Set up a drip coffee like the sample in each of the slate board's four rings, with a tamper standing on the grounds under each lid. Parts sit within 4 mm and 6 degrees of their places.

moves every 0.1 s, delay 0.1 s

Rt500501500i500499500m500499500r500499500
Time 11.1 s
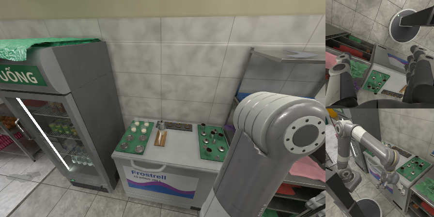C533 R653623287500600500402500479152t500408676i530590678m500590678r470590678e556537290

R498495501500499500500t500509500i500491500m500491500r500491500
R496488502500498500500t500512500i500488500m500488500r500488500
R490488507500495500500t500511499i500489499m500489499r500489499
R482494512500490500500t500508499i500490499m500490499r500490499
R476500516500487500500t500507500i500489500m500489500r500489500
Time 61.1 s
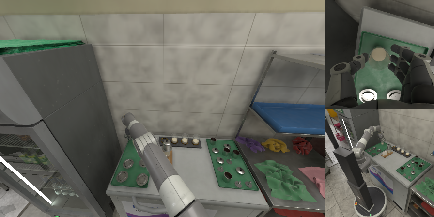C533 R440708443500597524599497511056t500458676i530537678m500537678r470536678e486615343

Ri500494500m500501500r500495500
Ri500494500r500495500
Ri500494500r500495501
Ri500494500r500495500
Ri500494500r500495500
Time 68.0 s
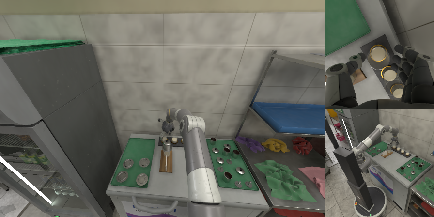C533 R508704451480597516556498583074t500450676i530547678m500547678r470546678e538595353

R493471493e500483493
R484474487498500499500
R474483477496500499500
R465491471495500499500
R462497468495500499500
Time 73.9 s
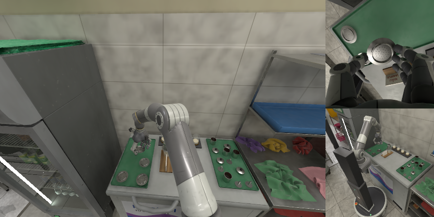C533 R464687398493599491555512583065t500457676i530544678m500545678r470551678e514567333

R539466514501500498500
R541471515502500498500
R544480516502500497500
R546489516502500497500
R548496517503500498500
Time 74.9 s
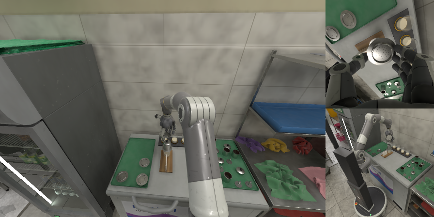C533 R514669417500600501556499583065t500457676i530544678m500545678r470551678e532559329

R550502517504500498500e521505505
R550506517504500497500
R548512517503500498500
R546516517503500498500
R547519517503500498500
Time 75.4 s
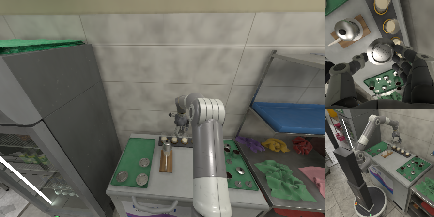C533 R542672427504600506555492583065t500457676i530544678m500545678r470551678e543563333

R547520517504500498500
R546520516504500497500
R545520516504500497500
R545520516504500498500
R540518514503500498500
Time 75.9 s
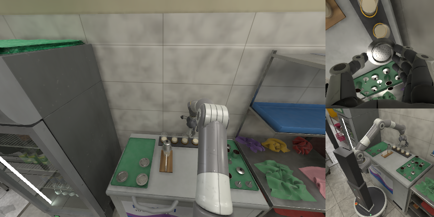C533 R567683437508599512555486582065t500457676i530544678m500545678r470551678e552573340

R530514510
R517508506502500499500
R506502503
R500499501
R499499500
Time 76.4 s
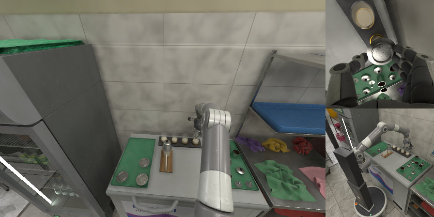C533 R582690442510598515555482582065t500457676i530544678m500545678r470551678e558580343

hold
hold
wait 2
R499499500
R498499500
hold
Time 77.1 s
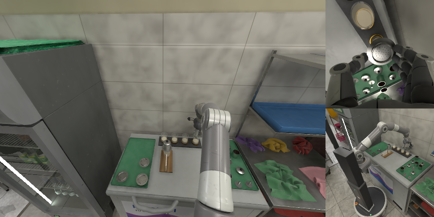C533 R581689442510598515555482582065t500457676i530544678m500545678r470551678e558580343

hold
R501513500501500500500
R502525500
R502525499501500500500
R501517500
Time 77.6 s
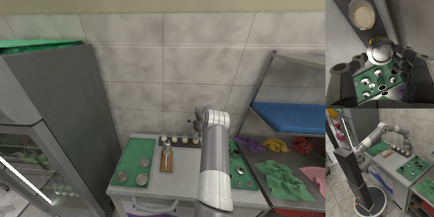C533 R581696442510598516555481582065t500457676i530544678m500545678r470551678e558582344

R500508499
hold
hold
R499501500t500501500i500498500m500498500
R499499500t500499500i500499500m500499500
R497490499t500498500i500502500m500502500r500502500
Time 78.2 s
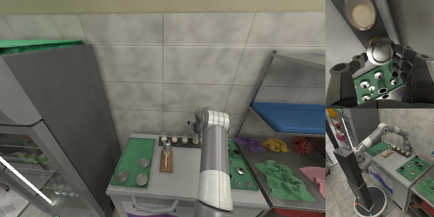C533 R582699442510598517554480581065t500457676i530544678m500545678r470551678e559584345

R494480497499500501500t500497500i500503500m500503500r500503500
R484474491t500496500i500505500m500505500r500505500e496480490
R473475485498500501500t500491500i500505500m500505500r500505500
R464476481497500501500m500503500r500502500
R458477479497500502500t500494500r500498500
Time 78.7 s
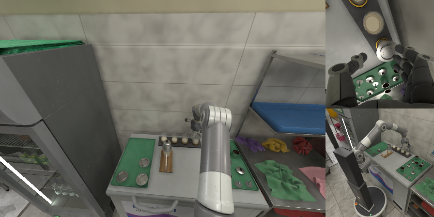C533 R572688437509598515555482582076t500451676i530549679m500550678r470555678e556575341

R456477477497500502500r500495500
R456477476496500502500
R456478477496500502500
R455479478496500502500
R455480477496500502500
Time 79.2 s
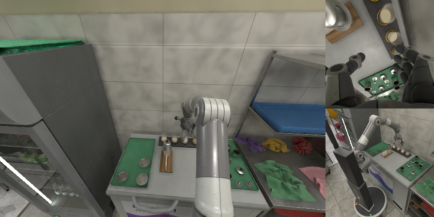C533 R548676424506599510555488583080t500447676i530550678m500550678r470551678e546561331

R454482476496500502500
R453489476496500502500
R451495476496500503500
R452498476496500503500e489493491
R452499475496500502500e489494492
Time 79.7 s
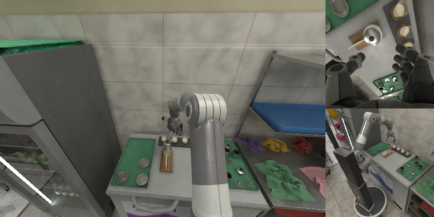C533 R522669410502600504555496583080t500447676i530550678m500550678r470551678e536553322

R452500475497500502500
R451500475497500502500
R452501475496500502500
R453503475496500502500
R454511476497500503500
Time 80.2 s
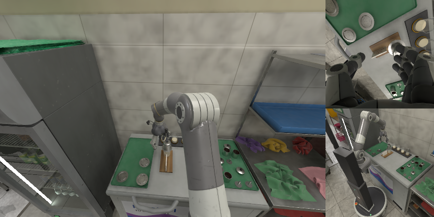C533 R495669396499600498556502583080t500447676i530550678m500550678r470551678e529550318

R456519478497500503500
R458525479497500502500
R459528479497500502500
R460529479498499502500
R460529479498499502500
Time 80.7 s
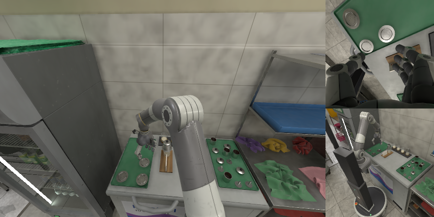C533 R471682383495600492555509583080t500447676i530550678m500550678r470551678e519554321

R460529479498500502500
R460529479498500502500e483517511
R460529479498500503500e482518512
R461529479498500503500e479519510
R461530480498500502500
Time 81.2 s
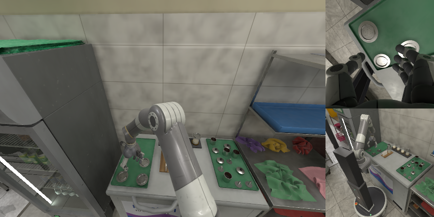C533 R449698371492599487555515582080t500447676i530550678m500550678r470551678e508563327

R462529481498500502500
R470522484498500502500
R480515489
R490507495
R498502499500501501500
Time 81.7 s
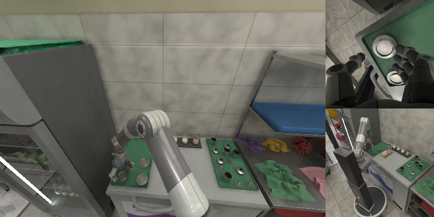C533 R432711362490598484554519582080t500447676i530550678m500550678r470551678e496574330

R500500500
hold
R500501500
R500510500
R500519501
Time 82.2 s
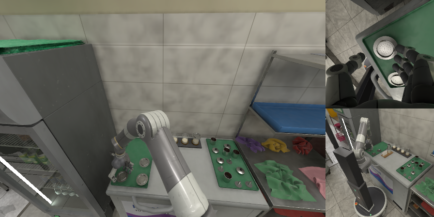C533 R432712362489598484555519581080t500447676i530550678m500550678r470551678e496574330

R500519501
R501514501
R501507500
hold
Ri500501500
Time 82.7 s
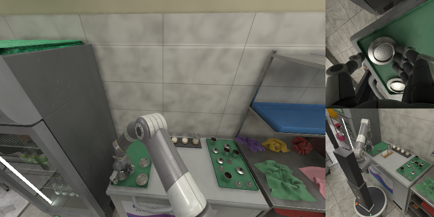C533 R432719363489598484555519582080t500447676i530550678m500550678r470551678e494579333

Rm500501500
Rt500509500
Ri500494500m500494500
Ri500495500m500495500
Rt500508500m500496500
Rt500507500m500500501
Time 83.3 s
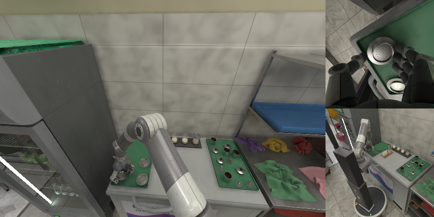C533 R432719363490598485555519582069t500454676i530546678m500547678r470550678e494579332

Rt500508499i500498500m500501500
Rt500509499i500497500r500499500
Rt500509499i500496500
hold
hold
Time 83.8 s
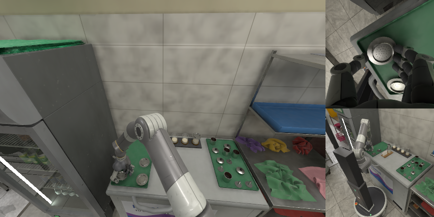C533 R432719362489598485555519582066t500459676i530546678m500548678r470550678e493579332

R501498501
R501494501
R504484503500499500500t500506499m500498500
R510474505t500505499
R521468512501498499500m500497500
R531467520502497498500
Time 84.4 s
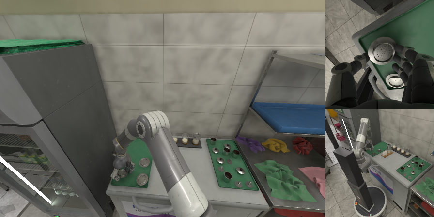C533 R435712364490598485554519582064t500461676i530548679m500548678r470550678e497574331

R537467524502497498500
R539468524502497498500
R539469524503497498500e525483495
R538469524503497498500
R538470524502497498500
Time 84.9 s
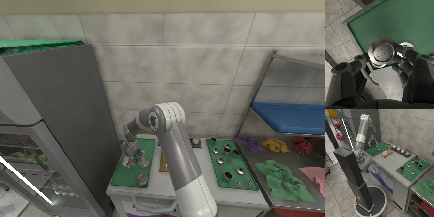C533 R454694376493599490550513586064t500461676i530548679m500548678r470550678e510563327

R539470524502497498500
R539470525503497498500
R540469525503497498500
R540471525503497498500
R540475526503497498500
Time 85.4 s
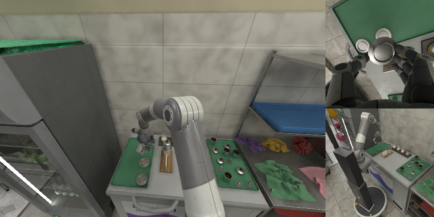C533 R476677390496600495545506589064t500461676i530548679m500548678r470550678e521555322

R543484527503497497500
R546492529503497497500
R546497529503496498500
R547499529504496498500
R547499529504497498500
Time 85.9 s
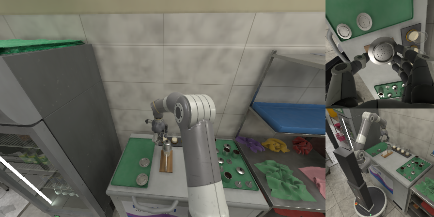C533 R500669406500600501539499592064t500461676i530548679m500548678r470550678e529554323

R546499529504497499500
R546501529504496499500
R547502529504496498500e520510511
R546507528504497498500
R544514528504497499500
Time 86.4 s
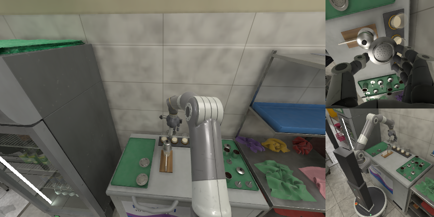C533 R526669423502600508532492594064t500461676i530548679m500548678r470550678e539559329

R541522526504497499500
R540528525505497499500
R539530523504497499500
R537529522504497499500
R530524519504498499500
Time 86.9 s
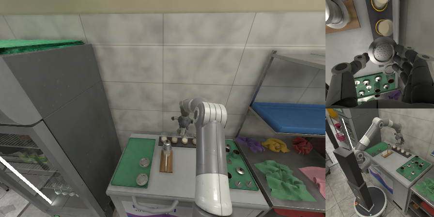C533 R549682438503599514526486595064t500461676i530548679m500548678r470550678e549571339

R521516513503499499500
R510507506502499499500
R501502502
hold
R500500500
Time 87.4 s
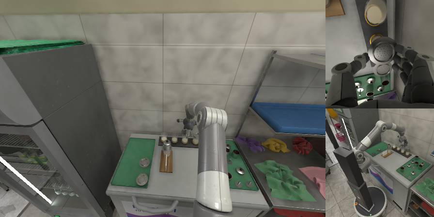C533 R559690444504598518523482596064t500461676i530548679m500548678r470550678e553578343

hold
hold
R500506498502500501500
R500514497503500502500
R500518498
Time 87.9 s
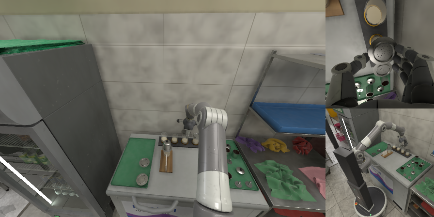C533 R559691444504598519523481595064t500461676i530548679m500548678r470550678e554578343

R500519499
R499516500
R499510500
hold
R500501499
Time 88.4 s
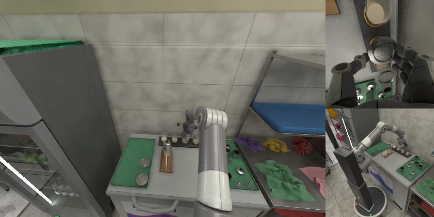C533 R559699443503598520524480595064t500461676i530548679m500548678r470550678e555581344

R501500499
hold
hold
hold
R500500500t500502500i500497500m500499500
R500498500t500499500i500500501m500499500
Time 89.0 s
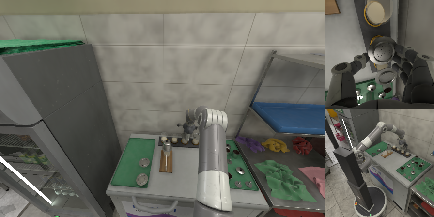C533 R559700443503598521524479595064t500461676i530548679m500548678r470550678e555581344

R498489500t500498500i500502500m500502500r500502500
R493479499499499500500t500497500i500503500m500503500r500503500
R480471497498498501500t500496500i500504499m500505500r500505500
R467467495496497501500t500487500i500506499m500506500r500506500
R460467492495496500500i500502499m500502500r500503500e485486493
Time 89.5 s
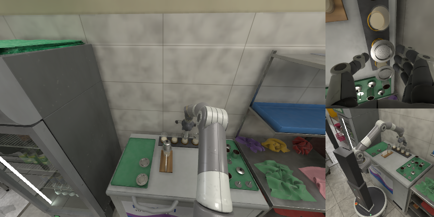C533 R553690442501598519522482596071t500458676i530551679m500552678r470553678e553577342

R458468490495496500500t500491499i500499499m500498500r500499500
R458468488495496501500i500497500r500495500
R456470487494496501500
R454478484494495501500
R451486481494495501500
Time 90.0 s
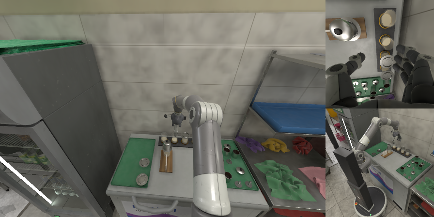C533 R529672436499600510514490599081t500447676i530551678m500551678r470551678e544569338

R450494478493495500500
R450500476493494500500
R452506474493494500500
R456510473494495500500
R461520474494496500500
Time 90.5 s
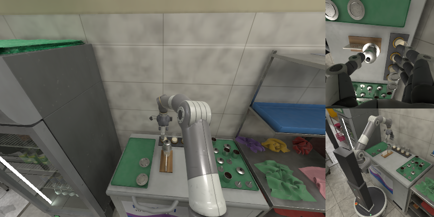C533 R502672422499600498503502600081t500447676i530551678m500551678r470551678e532566336

R465530475495496500500
R468537475495496500500
R471539475495496500500e490514509
R472539474496496500500
R473539474496496500500
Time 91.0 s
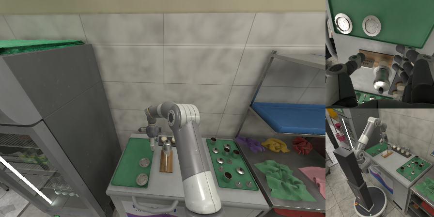C533 R484690407500599488496512599081t500447676i530551678m500551678r470551678e524571339

R473539473496496500500
R475537473496497500500
R480529478497497500500
R487521484
R494510492
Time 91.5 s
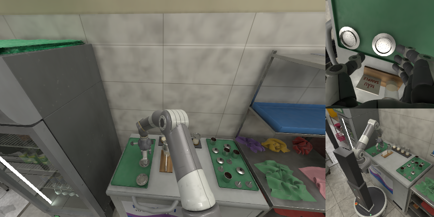C533 R471709393502598481489519598081t500447676i530551678m500551678r470551678e516580343

R499503498
hold
R500500500
R499501499
R499510500
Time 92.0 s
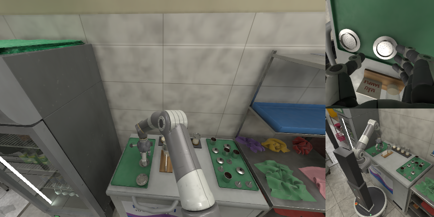C533 R470711392502598481490519598081t500447676i530551678m500551678r470551678e515581343

R500520501
R500520501
R501514501
R501506500500500500500
hold
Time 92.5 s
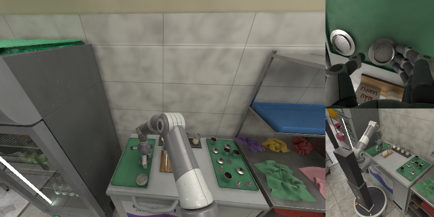C533 R470719393502598481489519598080t500447676i530550678m500550678r470551678e513586345

hold
Rt500507500
Ri500495500m500495500
Rt500507500
Rt500506500m500496500
Rt500506500m500498500
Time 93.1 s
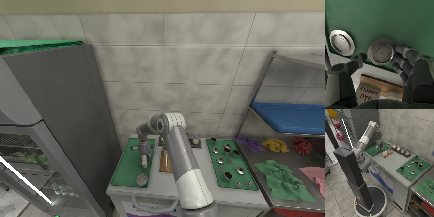C533 R470719393502598482489518598072t500453676i530547678m500547678r470551678e513586345

Rt500506500m500498500
Ri500498500m500497500
Ri500497500
Rt500504500
R500501499i500497500
Ri500497500
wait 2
R500498500
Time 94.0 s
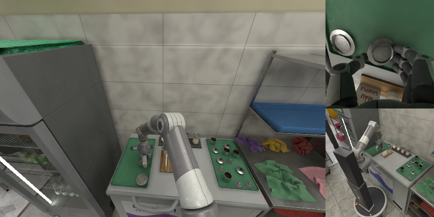C533 R470719392502598482489518598067t500457676i530545678m500546678r470550678e513586345

R500494501
R500485505
R501477511501500500500
R505474525502500500500
R508475538503500501500
